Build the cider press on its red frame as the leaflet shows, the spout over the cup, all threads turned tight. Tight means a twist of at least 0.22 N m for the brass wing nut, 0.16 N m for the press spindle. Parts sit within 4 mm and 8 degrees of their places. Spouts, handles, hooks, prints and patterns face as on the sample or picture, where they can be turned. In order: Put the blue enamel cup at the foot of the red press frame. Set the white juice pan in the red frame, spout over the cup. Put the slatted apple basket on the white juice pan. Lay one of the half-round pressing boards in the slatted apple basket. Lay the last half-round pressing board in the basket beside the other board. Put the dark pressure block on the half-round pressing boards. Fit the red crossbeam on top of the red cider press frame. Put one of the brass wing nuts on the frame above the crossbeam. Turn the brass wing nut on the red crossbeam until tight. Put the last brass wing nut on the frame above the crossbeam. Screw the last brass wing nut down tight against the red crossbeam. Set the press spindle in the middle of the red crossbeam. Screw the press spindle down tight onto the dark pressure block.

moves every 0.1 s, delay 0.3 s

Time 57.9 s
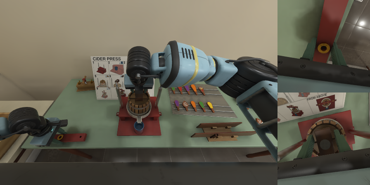C548 R499584326499593537600500503064e577542299 L399630283500600500504500400036e355548226 E500548

R533480520 L501496500
R541485524501499500500
R545487527501498500500
R546490528502498500500
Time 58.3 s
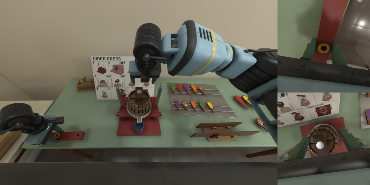C548 R508573331499592538600500504080e585536297 L399626283500600500504500400036e355548225 E500548

R547492528502498500500
R547495528
R546497528501499500500
R543499525502498500500
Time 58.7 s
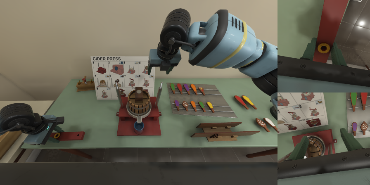C548 R527568344498592540600500507080e599536292 L399626283500600500504500400036e355548225 E500548

R538500522
R528500516501499500500e511498493
R519499511
R509499506
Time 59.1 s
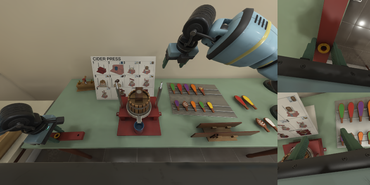C548 R545567355497591541600500509080e608538287 L399626283500600500504500400036e355548225 E500548

hold
hold
hold
B504499500
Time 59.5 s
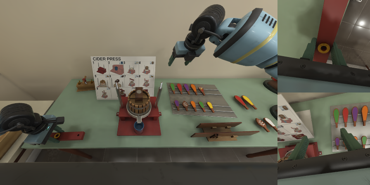C548 R550567358496591542600500509080e610537286 L399626283500600500504500400036e355548225 E500548

B514495501
R501501501 B529490501
B542485502
B551483502
B552482502
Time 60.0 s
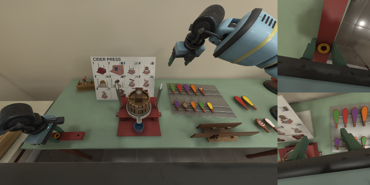C548 R550567359497591542600499509080e611537290 L399626283500600500504500400036e356548228 E500548

B548483502
B539487502
B526492501
hold
